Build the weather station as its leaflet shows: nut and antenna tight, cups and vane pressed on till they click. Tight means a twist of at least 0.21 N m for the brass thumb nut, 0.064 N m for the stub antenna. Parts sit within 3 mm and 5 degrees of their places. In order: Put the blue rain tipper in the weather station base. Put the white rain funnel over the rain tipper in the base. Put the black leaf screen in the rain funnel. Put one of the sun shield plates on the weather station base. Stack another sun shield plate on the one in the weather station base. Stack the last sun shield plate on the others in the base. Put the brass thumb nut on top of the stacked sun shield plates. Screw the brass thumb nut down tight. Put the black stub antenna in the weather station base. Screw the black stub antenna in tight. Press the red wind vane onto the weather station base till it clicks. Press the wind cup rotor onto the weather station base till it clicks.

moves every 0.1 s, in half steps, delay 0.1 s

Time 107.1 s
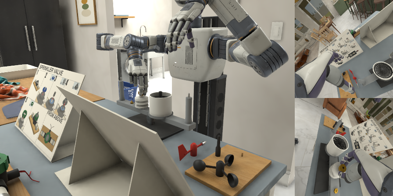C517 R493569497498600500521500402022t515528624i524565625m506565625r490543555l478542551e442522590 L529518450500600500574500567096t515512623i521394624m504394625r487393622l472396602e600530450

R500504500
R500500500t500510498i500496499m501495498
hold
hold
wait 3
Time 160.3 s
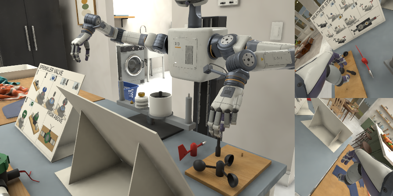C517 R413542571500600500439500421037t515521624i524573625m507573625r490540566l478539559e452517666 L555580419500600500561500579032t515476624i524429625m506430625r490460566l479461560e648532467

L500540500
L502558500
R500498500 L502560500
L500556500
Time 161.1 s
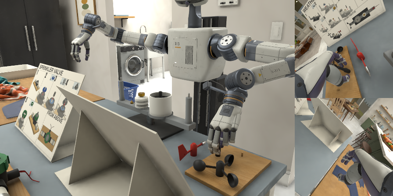C517 R413541571500600500439500421037t515521624i524573625m507573625r490540566l478539559e452517666 L555595419500600500561500579032t515476624i524429625m506430625r490460566l479461560e647534467

L500500500t500495500i500506500m500506500
Lt500488500i500512500m500512500
Li500512500m500511500
Lt500494500i500506500m500506500
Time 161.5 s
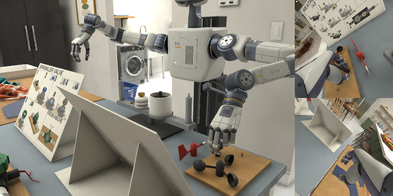C517 R413541571500600500439500421037t515521624i524573625m507573625r490540566l478539559e452517666 L555595419500600500561500579012t515467624i524440626m506440626r490460566l479461560e647534467

Lt500497500i500503500m500503500
Lt500497499i499502499m500502499
Lt501492497i499504498m500504497r500499498l500500498
Lt501488496i499506498m500506497r500500497
Lr500500497l501500497
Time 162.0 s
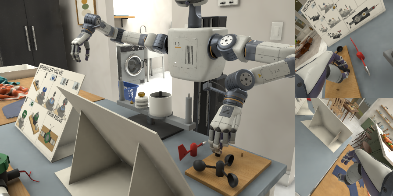C517 R413541571500600500439500421037t515521624i524573625m507573625r490540566l478539559e452517666 L555595419500600500561500579009t515466624i524442625m506442625r490459565l479461559e647534467

L500498500i499506498m500506498r500500497
L500492500i499507498r500500497l501500498
L500476500t501489496i499506498r500500497l500500498
L500454502
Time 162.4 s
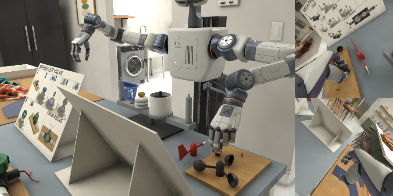C517 R413541571500600500439500421037t515521624i524573625m507573625r490540566l478539559e452517666 L555594419500600500561500579008t515466624i524442625m506443625r491460561l480461556e647534467

L496424504r500500497l500500498
L492398510
L484386518r499499498l500499498
L476384530
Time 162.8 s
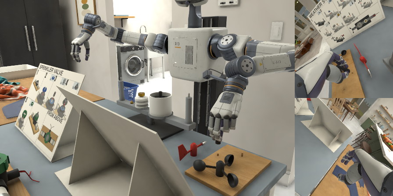C517 R413541571500600500439500421037t515521624i524573625m507573625r490540566l478539559e452517666 L554579420500600500561500579008t515465624i524442625m506443625r491460558l479461553e647532467

L464390542
L456398554r500499499l500499499
L446412566e434520462
L438426576
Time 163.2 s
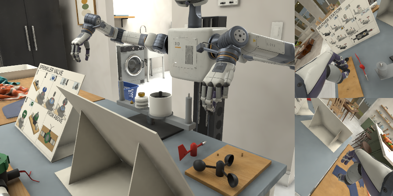C517 R413541571500600500439500421037t515521624i524573625m507573625r490540566l478539559e452517666 L547558428500600500561500579008t515465624i524442625m506443625r490459557l478459552e639536461

L432438584t501489497r500499499l500499499
L428452588
L426466592
L424476594e386494472
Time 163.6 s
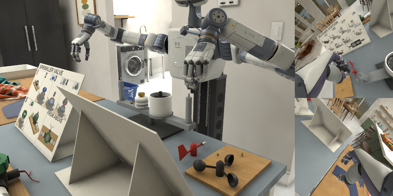C517 R413541571500600500439500421037t515521624i524573625m507573625r490540566l478539559e452517666 L534547444500600500561500579008t515465624i524442625m506443625r490458556l478458551e619539454

L422484596e396470478
L422488598e402450484
L422496598e406438490
L422502598e408434498
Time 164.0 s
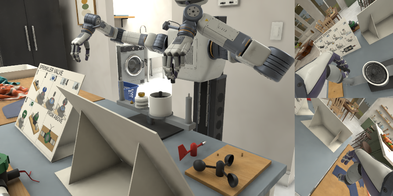C517 R413541571500600500439500421037t515521624i524573625m507573625r490540566l478539559e452517666 L519544463500600500561500579008t515465624i524442625m506443625r490458556l478458551e600531450

L422508598e406426506
L422510596e406424514
L424516596e404424524
L424524596e398438532
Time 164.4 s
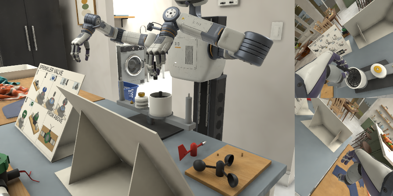C517 R413541571500600500439500421037t515521624i524573625m507573625r490540566l478539559e452517666 L504545482500600500561500579008t515465624i524442625m506443625r490458556l478458551e581516453

L426534592e398462536
L428544590e400468542
L434560582e406490542
R500500500 L442574574e412514540
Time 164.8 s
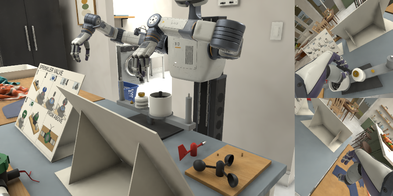C517 R413542571500600500439500421037t515521624i524573625m507573625r490540566l478539559e452517666 L490552499500600500561500579008t515465624i524442625m506443625r490458556l478458551e561510461

L456588556e430538530
L468590538e450546520
L482576522e470538512
L492552510
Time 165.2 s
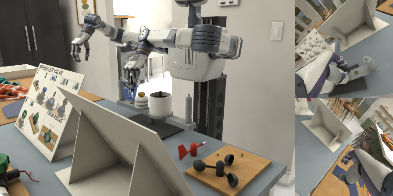C517 R413542571500600500439500421037t515521624i524573625m507573625r490540566l478539559e452517666 L482569509500600500561500579008t515465624i524442625m506443625r490458556l478458551e550517465

L498530502
L500518502
hold
hold
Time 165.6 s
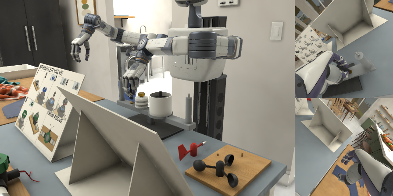C517 R413542571500600500439500421037t515521624i524573625m507573625r490540566l478539559e452517666 L481575510500600500561500579008t515465624i524442625m506443625r490458556l478458551e549520466

hold
L502500498
L502504498500500504500
L504508498500500506500
L504510500
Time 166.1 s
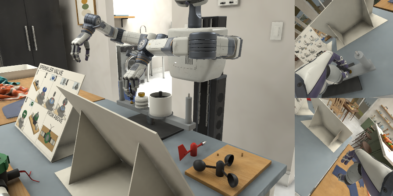C517 R413542571500600500439500421037t515521624i524573625m507573625r490540566l478539559e452517666 L481575510499600500561501579008t515465624i524442625m506443625r490458556l478458551e550520465

L502510500
L500510500
L500510500
L500498500
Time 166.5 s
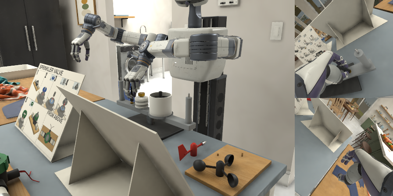C517 R413541571500600500439500421037t515521624i524573625m507573625r490540566l478539559e452517666 L482577510497600500561502579008t515465624i524442625m506443625r490458556l478458551e550521465

Lt502489497i498507498r500499500
hold
hold
hold
hold
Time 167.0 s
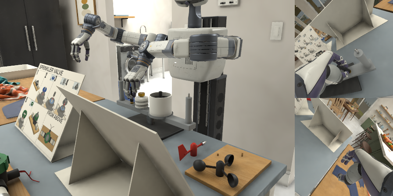C517 R413542571500600500439500421037t515521624i524573625m507573625r490540566l478539559e452517666 L482576510497600500561502579008t515465624i524441626m506443625r490457556l478458551e550521465

L500498500500516500500
L500500500500532498500
L500500500500540498500
L500500500500542498500
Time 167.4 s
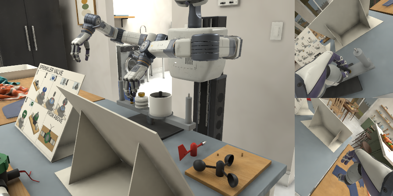C517 R413542571500600500439500421037t515521624i524573625m507573625r490540566l478539559e452517666 L482576510498600500571501570008t516465624i524442626m506443625r490457556l478458551e554521462

L498500502500542498500
L498500500500546498500e538494480
L500500500500566498500
L500500500500590500500
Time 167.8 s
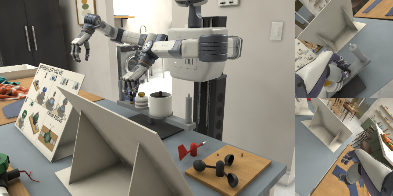C517 R413542571500600500439500421037t515521624i524573625m507573625r490540566l478539559e452517666 L481576510500600500589500547008t516465624i524442626m506443625r490457556l478458551e561521459

L500500500502600502500
L500500500502600502500e554496480
L500500500502594502500
L500498502500592502500
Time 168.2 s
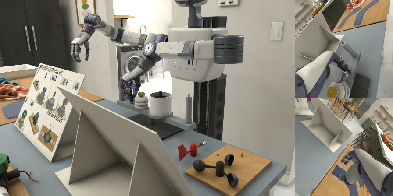C517 R413541571500600500439500421037t515521624i524573625m507573625r490540566l478539559e452517666 L481577510500600500599500484008t515465624i524442626m506443625r490457556l478458551e571521455

L500498504500590502500
L500498504500590502500e482560504
L500498502500592500500t501490497m500505498e464574512
L502498502500598500500m500504498
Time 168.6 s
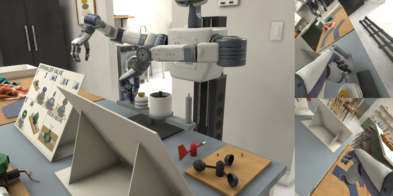C517 R413542571500600500439500421037t515521624i524573625m507573625r490540566l478539559e452517666 L481577510500600500573500432008t516466624i524442626m506443625r490457556l478458551e569531455

L502498504500604500500t501492497i499505498m500503498
L502498504500580500500t500497499i500502499m500502499
L502498502500544500500t500501500i500499500m500499500
L502498500500480500500t500502500i500496500m500497500
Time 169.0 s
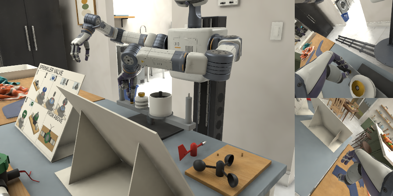C517 R413542571500600500439500421037t515521624i524573625m507573625r490540566l478539559e452517666 L481576510500600501523501403010t515467624i524443625m506443625r490457556l478458551e559536459

L502498500498424498500t500503500i500495500m500495500e554476474
L502500500500396500500t500505499i500493500m500492500r500501504l501502502e570452468
L502498500500398500500t500503500m500494500l500501503
L500500500500404502500t500501500r500502507l501502506
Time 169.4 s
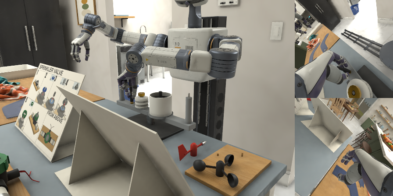C517 R413541571500600500439500421037t515521624i524573625m507573625r490540566l478539559e452517666 L481576510500600500564500423021t515472624i524436625m506436625r490458558l478459552e569529455

L500500500500410500500l500501504
L500500502500412502500r499500503e504490500
L500500500500408500500r500500502l500500502
L500500502500402500500r500500502
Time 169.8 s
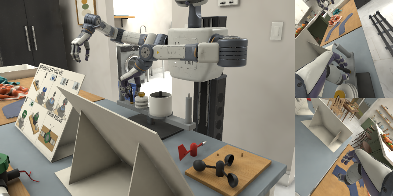C517 R413542571500600500439500421037t515521624i524573625m507573625r490540566l478539559e452518666 L482576510500600500596500473023t515472624i524434625m506434625r490459564l478460557e571526454

L498498500500398500500
L498500502500390500500r500501501l501500501
L498500500500382500500
L500500502498376500500
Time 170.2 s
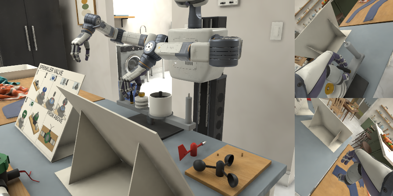C517 R413541571500600500439500421037t515521624i524573625m507573625r490540566l478539559e452518666 L481576510500600501592500540023t515472624i524434625m506434625r490460566l479460559e559525459

L500502502498376498500e394470568
L500502502498376496500e402428578
L500500500498380496500t500495500i500505500m500504500e416404584
L502498500498410498500e442428568
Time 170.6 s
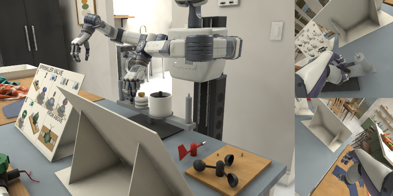C517 R413541571500600500439500421037t515521624i524573625m507573625r490540566l478539559e452517666 L481576510499600500533500594022t515472624i524434625m506435625r490460566l479460559e541515473

L502498500498448498500t500495500i500505500m500505500e470454542
L502500498500486498500t500496500i500505500m500505500e492468518
L500500498500514498500t500498500i500502500m500502500
L500500500500554500500t500497499i499502499m500501499
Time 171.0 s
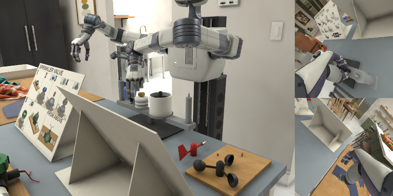C517 R413542571500600500439500421037t515521624i524573625m507573625r490540566l478539559e452517666 L481576510499600499503501600011t515466625i524441626m506441625r490460566l479460559e538507478

L500500500500590500500t500492497i499503498m500502498r500500497l500500498
L502500500500612500500t500492497
L502498498500620500500i499504499r500500497l500500497
L500498500500622500500t500491497m500503499r500500497
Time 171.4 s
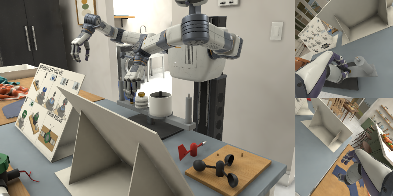C517 R413542571500600500439500421037t515521624i524573625m507573625r490540566l478539559e452517666 L481576510500600500558500581009t516465624i524441625m506441624r490460563l479460557e550507468

L500498500502618500500t500491497i499505499r500500497l501499498e598514440
L500498500502612502500t500490497i499505498m500504499r500500497l501499498
L500498500502602502500t501490497i499506498m500505498r500500497l500499498e572510466
L500500500502596502500l500500498
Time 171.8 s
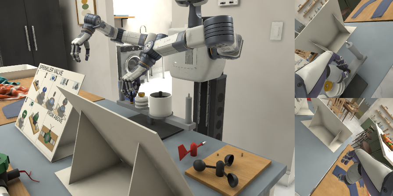C517 R413542571500600500439500421037t515521624i524573625m507573625r490540566l478539559e452517666 L482576510500600500598500518009t515464624i523441625m506441625r490460560l479459554e567509458

L498498500502588500500r500499498l500500498
L498498500502580502500
L498498502500580502500
L498498502500582502500t501489497r499499499l500499499e498580488
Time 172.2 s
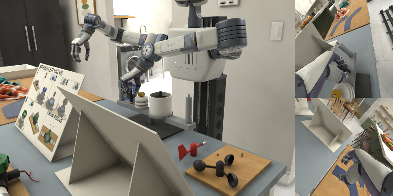C517 R413542571500600500439500421037t515521624i524573625m507573625r490540566l478539559e452517666 L482577510500600501592500462008t515465624i523442625m506441624r490459558l479459552e571513456

L498498502500586500500e482608494
L500500500500592500500e466620506
L500500502500606500500t500488496i500504499m500503499r500498499
L500500502500594500500t500494498i500502499m500502499r500499500
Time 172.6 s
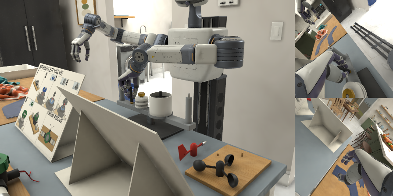C517 R413541571500600500439500421037t515521624i524573625m507573625r490540566l478539559e452517666 L481576510500600500556500417008t516465624i523442625m506442624r490459557l478458551e565533456

L500498504500560500500t500501500i499500500m500501500r500501500
L500498502500504500500t500502500i499498500m500498500
L502500502500442498500t499503500i500496500m500495500
L502502500500404498500t499503500i500495500e562462472
